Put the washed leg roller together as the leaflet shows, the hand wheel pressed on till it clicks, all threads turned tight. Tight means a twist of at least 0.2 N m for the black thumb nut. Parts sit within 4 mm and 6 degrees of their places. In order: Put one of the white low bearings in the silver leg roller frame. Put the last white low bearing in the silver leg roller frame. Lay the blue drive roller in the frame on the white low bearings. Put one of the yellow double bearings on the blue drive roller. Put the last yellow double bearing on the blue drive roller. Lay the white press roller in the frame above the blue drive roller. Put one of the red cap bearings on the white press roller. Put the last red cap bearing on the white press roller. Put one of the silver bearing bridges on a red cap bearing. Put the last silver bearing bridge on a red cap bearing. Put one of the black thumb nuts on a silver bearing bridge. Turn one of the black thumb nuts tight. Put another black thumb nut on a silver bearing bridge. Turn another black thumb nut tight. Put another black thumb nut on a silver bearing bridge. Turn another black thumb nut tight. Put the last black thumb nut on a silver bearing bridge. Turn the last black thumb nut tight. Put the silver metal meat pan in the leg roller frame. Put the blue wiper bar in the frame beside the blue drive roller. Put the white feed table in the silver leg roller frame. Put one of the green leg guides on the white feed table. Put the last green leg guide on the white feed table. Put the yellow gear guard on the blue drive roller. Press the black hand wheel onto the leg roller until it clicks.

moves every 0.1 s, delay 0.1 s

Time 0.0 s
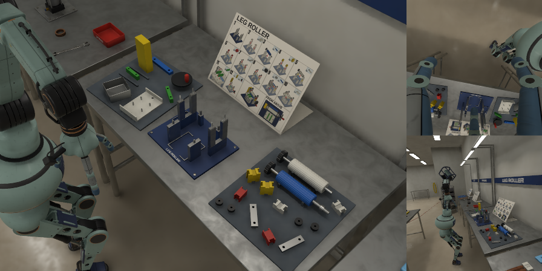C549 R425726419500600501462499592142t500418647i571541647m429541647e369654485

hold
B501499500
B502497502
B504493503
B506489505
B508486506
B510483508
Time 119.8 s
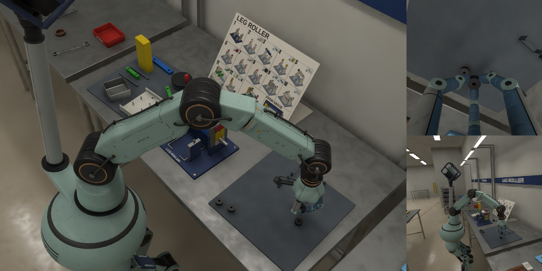C549 R572787430501600500559499581020t500482646i516509646m485509646e495683441

R459473541500464501500
R459473542500463501500
R459475541500464501500
R459475541500463501500
R458475542499462501500
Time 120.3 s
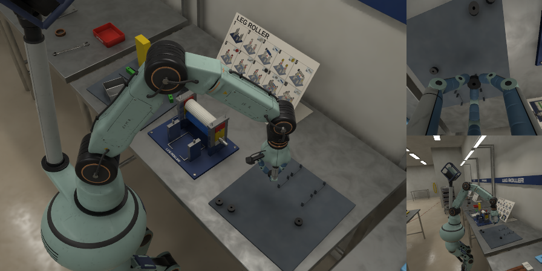C549 R550772453501600500493500600020t500482646i516509646m485509646e473665452

R458476542499463501500
R459477542500463501500
R458477542500463502500
R458477542500463502500
R458478543500462501500
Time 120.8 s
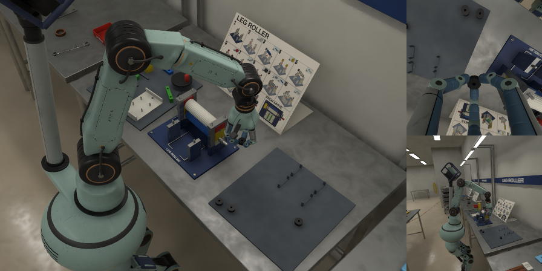C549 R527759476501600499430501571020t500482646i516509646m485509646e452656455

R458479542500462501500
R459481542501463501500
R458482543501463501500
R458484543500462501500m509493495
R458486543500462501500
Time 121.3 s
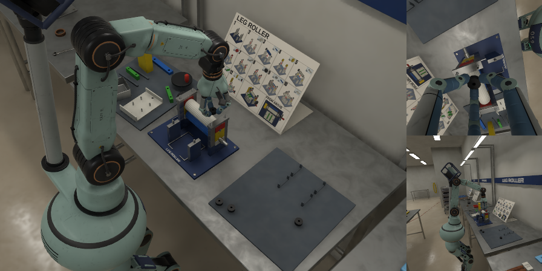C549 R504749499501600500400501507020t500482646i516509646m484509646e438653452

R459489543500463501500
R460493542500463501500
R463502538501467502500
R468510533501472502500
R481516522500482501500
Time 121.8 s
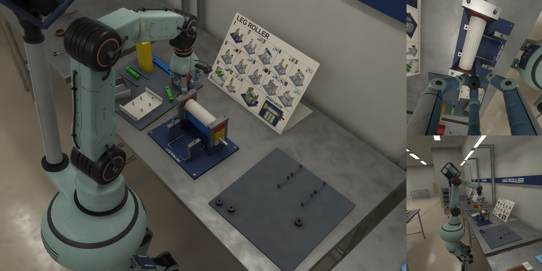C549 R483748520501600500416500446020t500482646i516509646m484508646e438653453

R491519511500491501500
R497513504501497501500
hold
hold
hold
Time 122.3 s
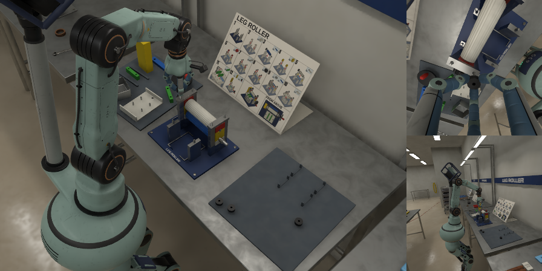C549 R480753523500600500421500439020t500482646i516509646m484508646e439653456

hold
Rt500508496i492494496
hold
R501500500
hold
hold
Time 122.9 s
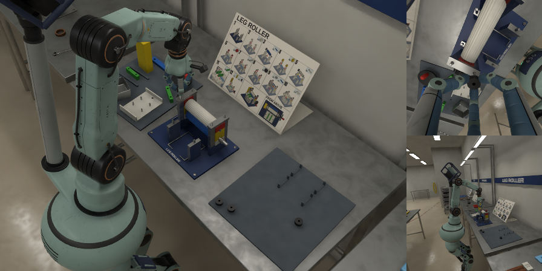C549 R481753523500600500421500439020t500482646i516509646m484508646e439653456

hold
R500501500500498500500
R499504500500493500500
R499505500500490500500
R500505500500490500500
R500506500500493500500
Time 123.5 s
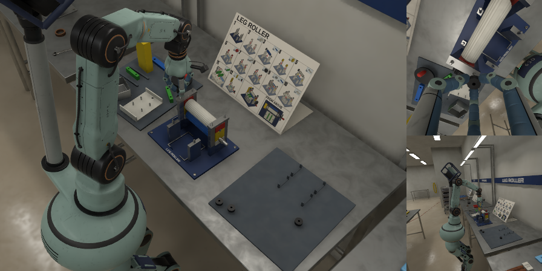C549 R481755523500600500428500431020t500482646i516509646m484508646e440654456

R500506499500496500500
R499506499
R499506500500499500500
R500506501
R500505500
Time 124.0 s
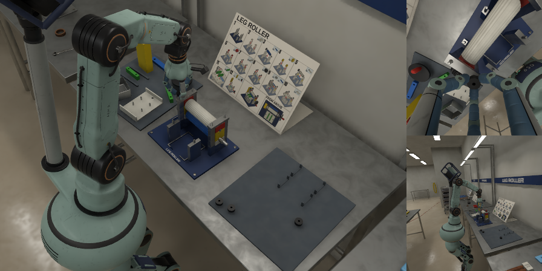C549 R480758523500600500432500427020t500482646i516509646m484508646e440654458

R500505500
R500505500
R500504500
R500500500
hold
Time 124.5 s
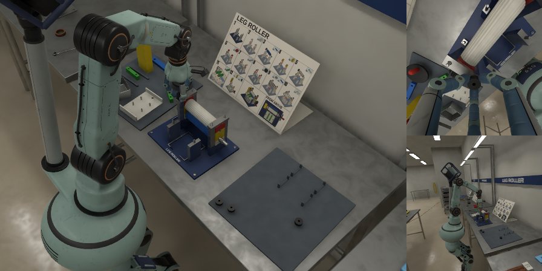C549 R480760523500600500432500427020t500482646i516509646m485509646e441654458

hold
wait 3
R501500501500525500500
R502500501500550500500
R502500501500558500500
R502500501500559500500
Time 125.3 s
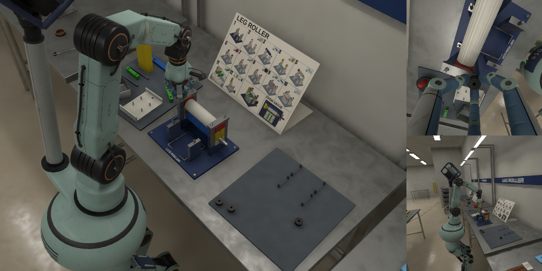C549 R480760523500600500406500467020t500482646i516509646m485509646e441654458

R501500501500558500500
R501500500501558500500m508491495
R501500500501559500500
R501500500500559500500
R501500500500558500500
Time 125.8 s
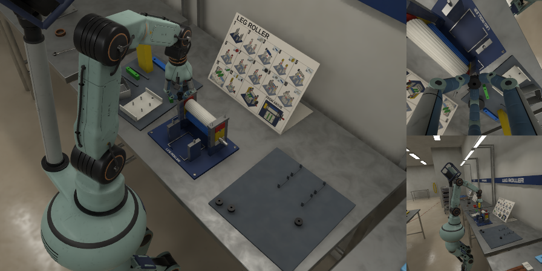C549 R481760523500600500428500570020t500482646i517508646m485509646e441654458

R501500500500559500500
R501500500501558500500
R501500500501558500500
R501500500500558500500i490496496m507492496
R501500500500559500500
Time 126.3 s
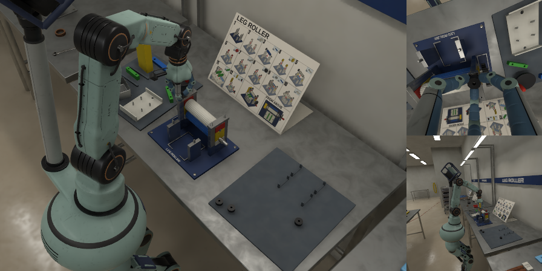C549 R481760523500600500531500595020t500482646i517508646m485509646e441654459

R500500500501559500500
R500500500501559500500
R501500500501558500500
R501500501501558500500
R500500501501559500500
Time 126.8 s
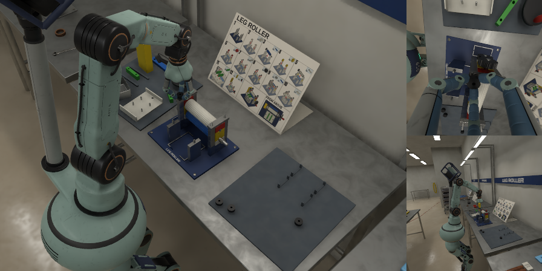C549 R481760523500600500599500514020t500481646i516508646m484508646e441654458

R500500500501559500500
R500500500500558500500
R500500501500558500500
R500500501501558500500i493495496m509493494
R500500501501559500500
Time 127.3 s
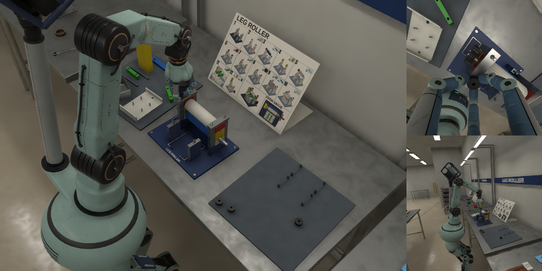C549 R481760523500600499556499417020t500482646i515509646m483508646e441654459

R501500501501558500500
R501500501501554500500t500506497i495495497m507495496
R501499501500534500500t500502499i498498499m503498499
R501499501500508500500t500498500i501500500m499500500
R501500501500477500500t500497500i502501500m498500500
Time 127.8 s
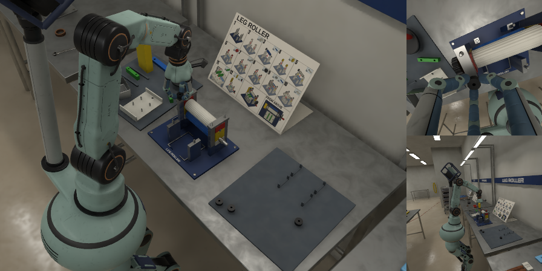C549 R481760523500600500475500403022t500482646i516510646m483509646e441654459

R500500501500453500500
R500500500500442500500t500499500
R500500500500441500500
R500500500499442499500
R500500500499442499500m501501500
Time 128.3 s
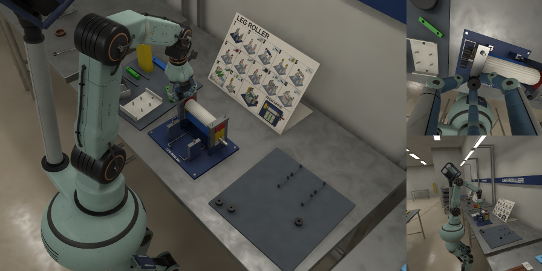C549 R481760523500600500562500421026t500479646i517510646m480509646e441654459

R500500500499441500500i501501500m500501500
R500500500500442501500t500499500
R500500500500442500500
R500500500499442500500i501500500m500501500
R500500500499442500500
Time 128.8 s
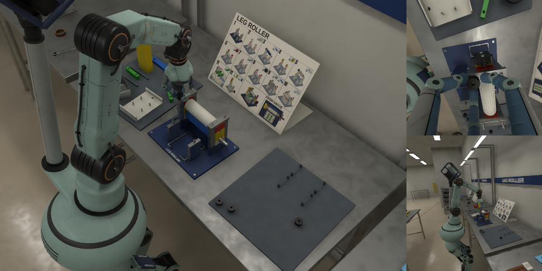C549 R481760523501600500598499521027t500478646i518511646m481510646e441654459

R500500500500442500500t500500501
R500500500500441500500
R500500500499442500500
R500500500499442500500
R500500500499442500500t500499500i501500500
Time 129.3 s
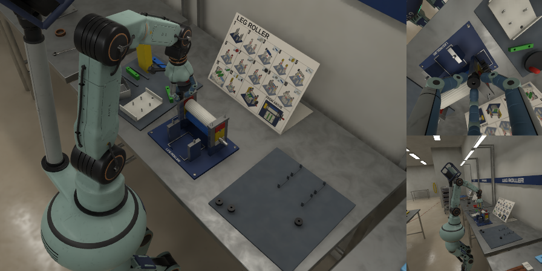C549 R481760523500600500525500597028t500478647i519511646m481511646e441654459

R500500500500441500500
R500500500500441500500
R500500500499442499500
R500500500499442499500
R500500500500441500500
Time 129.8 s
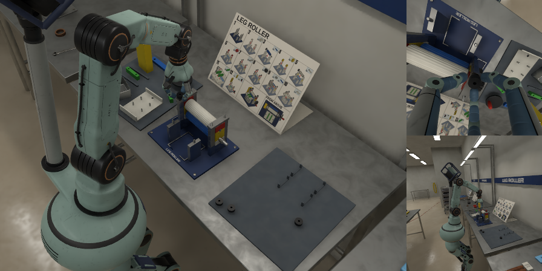C549 R481760523501600500424501565029t500477647i520511646m481511646e441654459

R500500500500442500500
R500500500499442500500
R500500500499442500500
R500500500500443500500
R500500500500446500500t500505500i496498500m504498500
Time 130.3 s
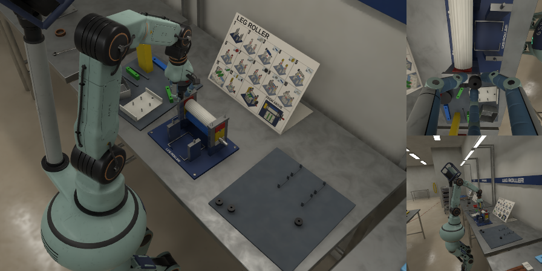C549 R481760523500600500408500460029t500477647i520511646m481511646e441654459

R500500500500466500500
R500500500500488500500t500505500m504498500
Ri500501500m501500500
Rt500503498i496498498m505498498
Rt500506497i492495496m509495496
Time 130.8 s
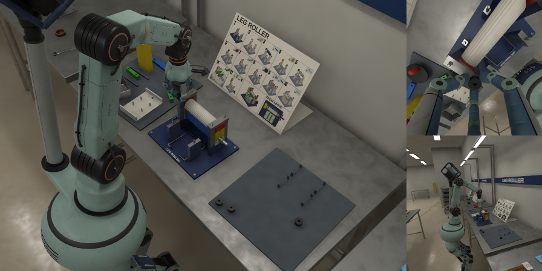C549 R481760523500600500432500426020t500483646i516509646m484509647e441654459

hold
Rt500505498m508496496
hold
R500500500500513500500
R500500500500536500500m508496496
R501500500500553500500i492497497m508495496
R501500500501558500500t500506497i491497496
R500500500501559500500t500507497i490497496m509494495
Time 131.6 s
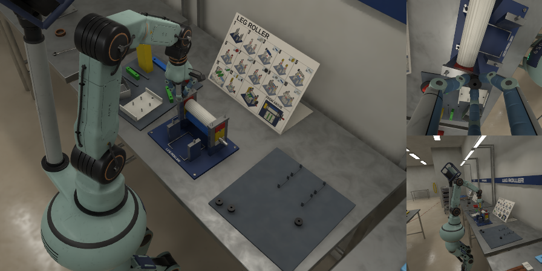C549 R481760523500600500403500476020t500483646i517509646m484510646e441654459

R500500500500559500500i489496495m510493495
R500500501500558500500m509493495
R500499501501558500500
R500499501501559500500i488497495
R500500501501558500500
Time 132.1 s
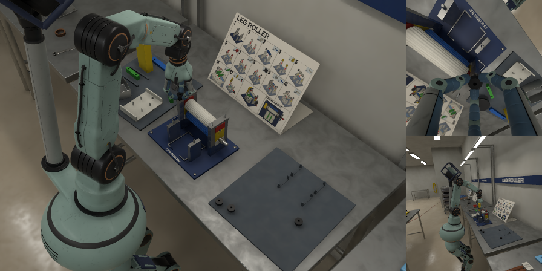C549 R481760523501600500436500577020t500483646i517508646m485509646e441654458

R500500501501559500500
R501499501501559500500
R501499501501558501500
R501500501501557500500i488499495
R501499501501558500500
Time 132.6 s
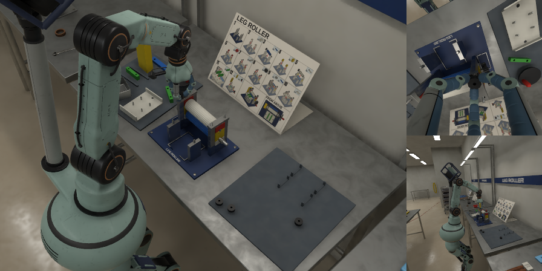C549 R481760523500600500541500591020t500482646i517508646m485509646e441654458

R501499501501559500500
R502499501501559500500
R502499501501559500500
R501499501501558500500
R501499501501558500500
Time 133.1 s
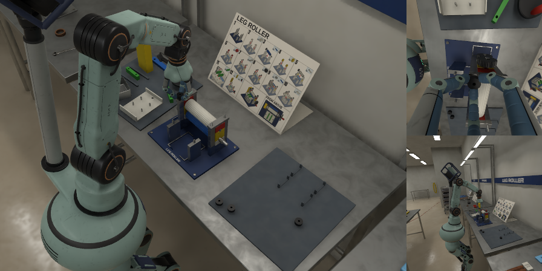C549 R480760523501600500600499504020t500482646i516508645m484508646e441654458

R502499500501559500500
R502499500500558500500t500508496i491498496
R501499500500559500500
R501499500501558500500
R501499500501559500500
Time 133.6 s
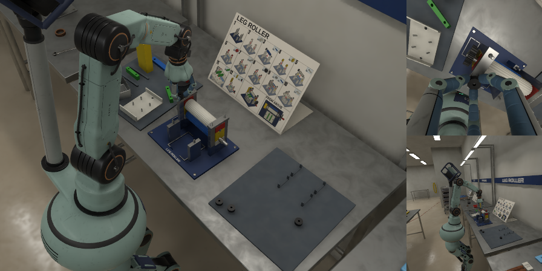C549 R481760523500600500547500412020t500483646i515509645m483508646e441654459

R501499500500558500500
R501499500500545500500t500504498i495499498m506497497
R501499500500520499500t500499500i500499500m500499500
R500499500500491499500t500497500i502501500m498501500
R500499500500463500500t500497500i502501500m498501500
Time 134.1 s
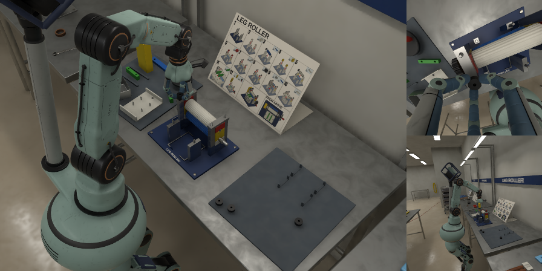C549 R481760523501600500478500402022t500482646i516509646m482509647e441654459

R500500500499447500500
R500500500499442500500
R500500500500441500500
R500500500500442500500t500499500i501500500
R500500499499442500500m500501500
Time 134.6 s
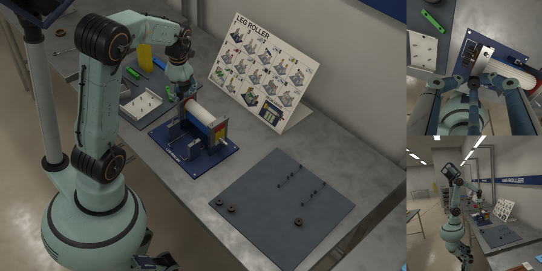C549 R481760523501600500571500429026t500479646i518510646m480510647e441654458

R500500500499441500500
R500500500500441500500t500499501i501501501
R500500500500442500500
R500500500499442500500
R500500500499442500500
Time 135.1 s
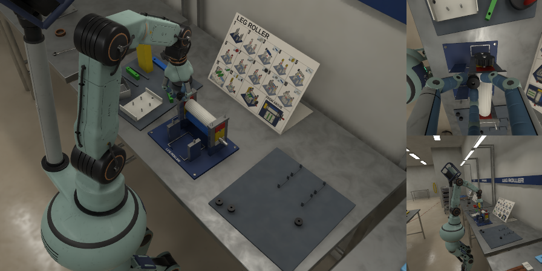C549 R481760523501600500595499532029t500478647i519511647m480511647e441654458

R500500500499442500500
R500500500500442500500
R500500500500441500500
R500500500499441499500
R500500500499442499500
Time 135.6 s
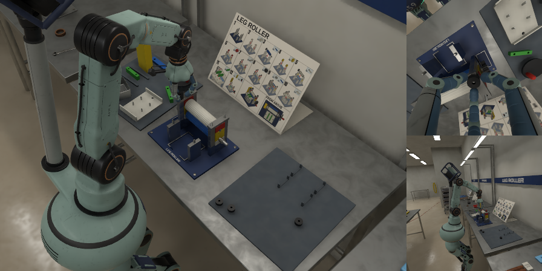C549 R481760523500600500512500599029t500478647i519511647m480511647e441654458

R500500500499442500500
R500500500499442500500
R500500500499442500500
R500500500500442500500
R500500500500442500500
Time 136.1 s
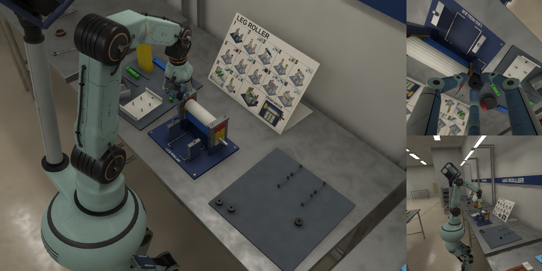C549 R481760523500600500416500555029t500478647i519511647m480511647e441654458

R500500500499443500500
R500500500499442499500
R500500500500441499500
R500500500500442500500
R500500500499455500500t500506500i495497500m505498500
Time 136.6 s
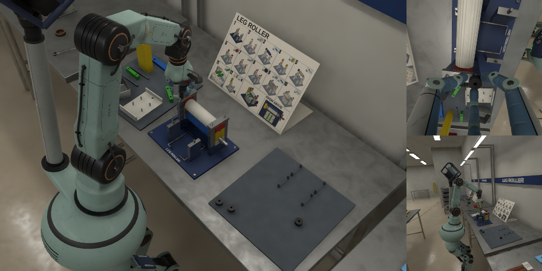C549 R481760523501600500414501450029t500478647i519511647m480511647e441654458

R500500500499477500500
Rt500506500i495497500m505498500
Rt500502499i497498498m503498498
Rt500505497i493495496m507496496
Rt500508496i489493494m511494494
Rt500505497i492496496m508496496
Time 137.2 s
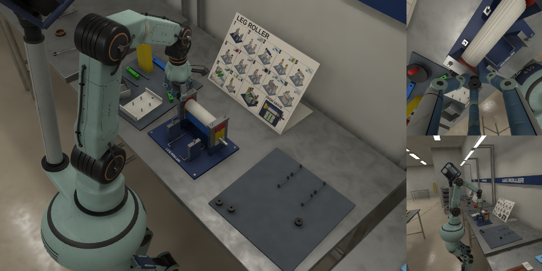C549 R481760523500600499433500426020t500483646i516509647m483509646e441654459

R500500500501513500500
R500500500501537500500m508497497
R500499500500553500500
R500499500500558500500
R500500500501558500500t500506497i490495495m508495496
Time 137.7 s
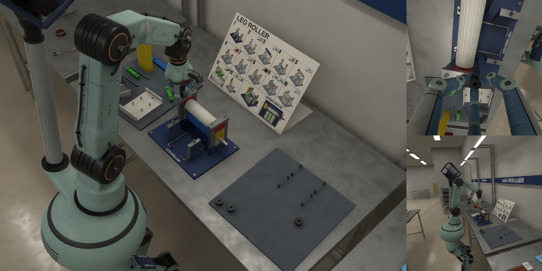C549 R481760523500600500401500487020t500483646i517509647m484510646e441654459

R500500500501558500500t500507497i489495494m509494495
R500499500500559501500i488495494
R500499501500558501500
R500499501501559500500
R500499501501558500500t500508497
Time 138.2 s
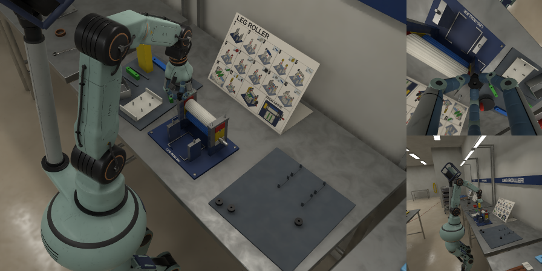C549 R481760523500600500445500583020t500483646i517508646m485509646e441654458

R501499501501558500500
R501499501500559500500
R500499501500558500500
R501499501501558500500i487497495m508495496
R501499501501559500500
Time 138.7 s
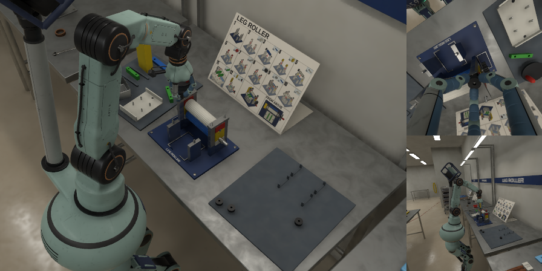C549 R481760523500600500550500587020t500482647i517508646m484508646e441654459

R501499501501559500500
R501499501501558500500
R501499501501559500500
R501499501501558500500
R501499501501559500500
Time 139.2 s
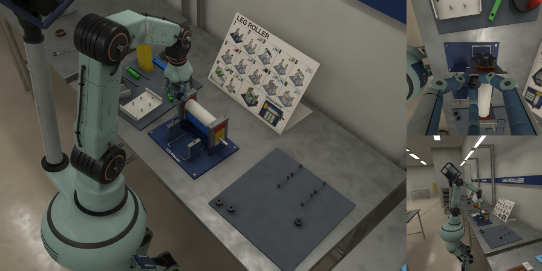C549 R480760523500600500600500492020t500482647i515509646m483508646e441654458

R501499500500558500500
R502499500500559500500
R501499500501559500500t500509496i490496495m510496495
R501499500501559500500
R501499500500559500500
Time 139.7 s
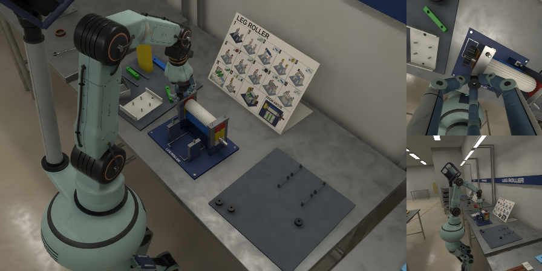C549 R481760523500600501538500407020t500483646i515509646m483508646e441654458

R501499500500559500500
R501499500500545500500t500504498i495497498m506498498
R501499500500520500500t500499500i500499500m500499500
R500499500500492500500t500497500i502501500m498500500
R500499500500463499500t500496500i503502500m497501500
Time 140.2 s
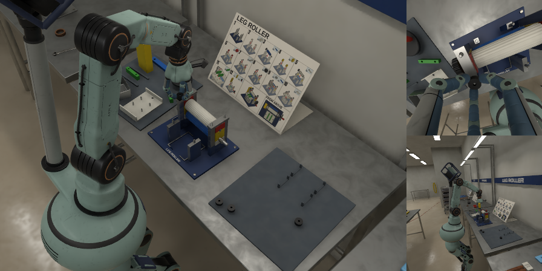C549 R481760523500600500483500401023t500481646i516510647m481509647e441654459

R500500500500447499500
R500500500499442500500
R500500499499442500500t500499500m501500500
R500500500500442500500t500499500i501500500m501501500
R500500500500441500500
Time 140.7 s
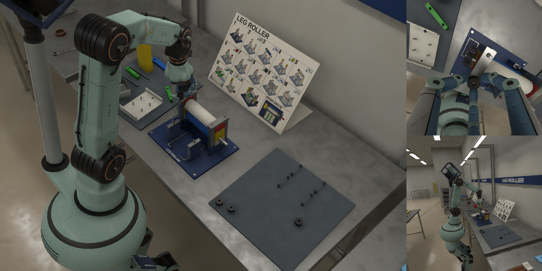C549 R481760523500600500578500438028t500478646i519511647m480510647e441654458

R500500500499441500500
R500500500499442500500
R500500500500442500500
R500500500500442500500
R500500500500442500500
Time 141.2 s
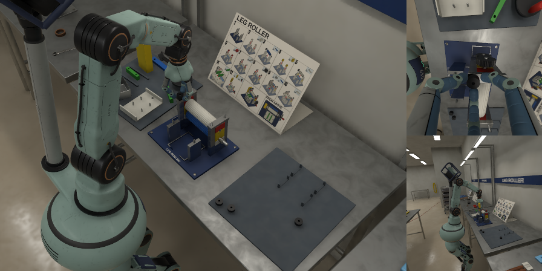C549 R481760523500600501590500543029t500478646i519511647m480511647e441654458

R500500500499442500500
R500500500499442499500
R500500500500442499500
R500500500500441500500
R500500500499442500500
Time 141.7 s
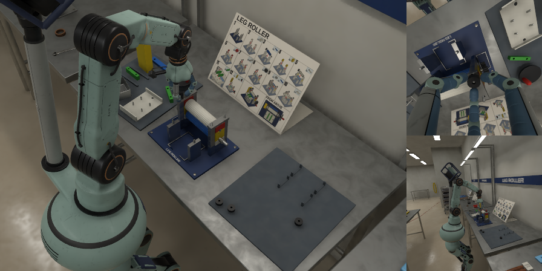C549 R481760523500600501501499600029t500478646i519511647m480511647e441654458

R500500500499442500500
R500500500499442500500
R500500500500442500500
R500500500500441500500
R500500500500442499500
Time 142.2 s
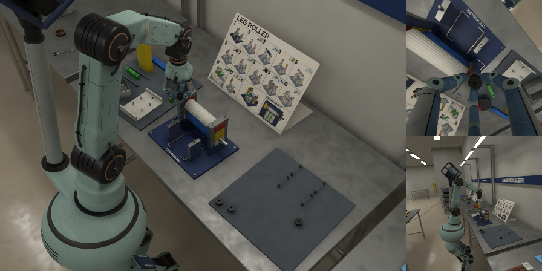C549 R481760523500600500411500545029t500478646i519511647m480511647e441654459

R500500500500442499500
R500500500499442500500
R500500500499441500500
R500500500500441500500
R500500500500454500500t500505500i495497500m505498500
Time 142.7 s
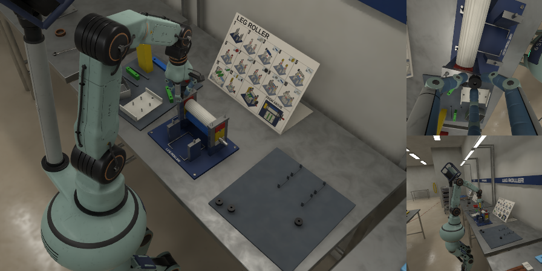C549 R481760523500600500420500440029t500478646i519511647m480511647e441654459

R500500500500478500500
Rt500505500i495497500m505497500
Rt500501500i497498499m502499499
Rt500503498i493496496m506497496
Rt500506497i489493494m511494494
Rt500508496i488493493m512493494
R501500501500513500500t500507497
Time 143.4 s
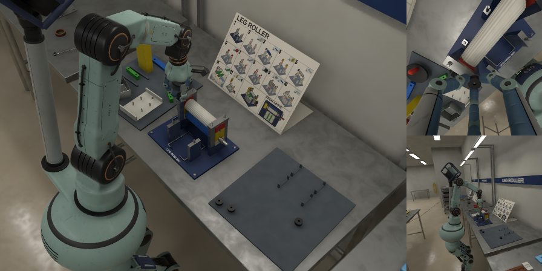C549 R481760523500600500433500426021t500483646i516509647m483509646e441654459

R501500501500537500500
R500500501501553500500
R500500501501558500500
R501499500500560500500
R501500500500559500500
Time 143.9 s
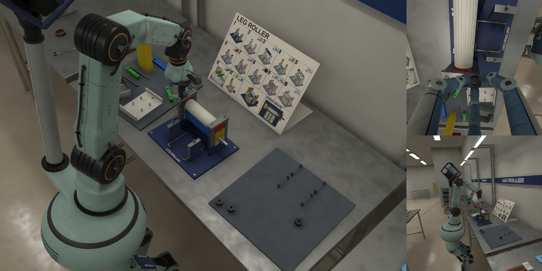C549 R481760523500600500400500497020t500483646i517509647m485510646e441654459

R501500501500559500500
R501499501501559500500
R501500501501559500500
R500500500500558500500i486495494m508492495
R501500500500560501500
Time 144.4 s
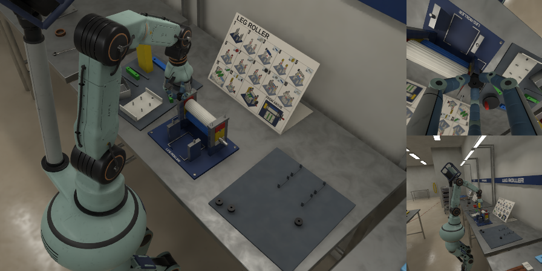C549 R481760523500600500453500588020t500483646i517508647m486510646e441654459

R501500501501560501500
R501500501501559500500
R501500500500558500500
R501500500500558500500i487496495
R501500500501558500500
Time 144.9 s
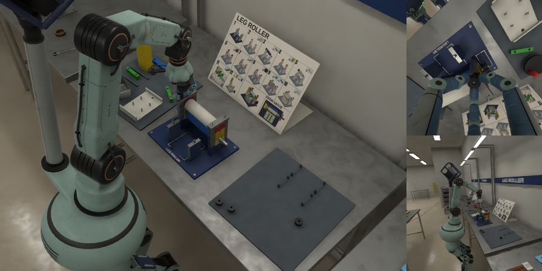C549 R481760523500600500559500581020t500482646i516508646m485509646e441654459

R501500500501560500500
R501500500501560500500
R501500501500559500500
R500500500500558500500
R500500500501559500500
